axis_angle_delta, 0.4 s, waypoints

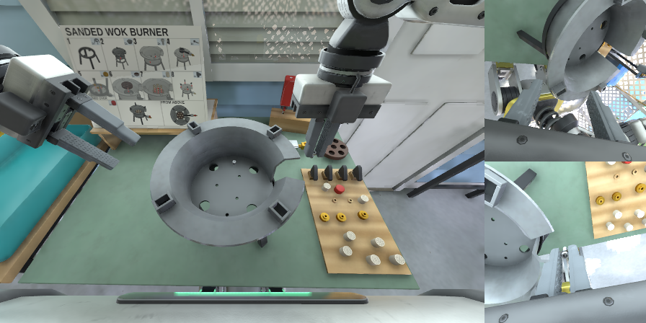R 316 -134 275, -17 -1 -99, -1 -100 1, 10. L 288 198 304, -16 -65 -75, 22 -76 61, 58. Base. Head 0 52. Camera 115 0 496, 62 0 -79, 0 -100 0

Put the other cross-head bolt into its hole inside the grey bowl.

right position: -3.9 11.3 -1.4; rotation: 0.99 -0.01 -0.16 0.5; gripper: 0.8
left position: 0.0 0.0 0.0; rotation: -0.90 -0.19 0.39 0.1
base: 0.0 0.0 0.0
head: 0.1 -0.1
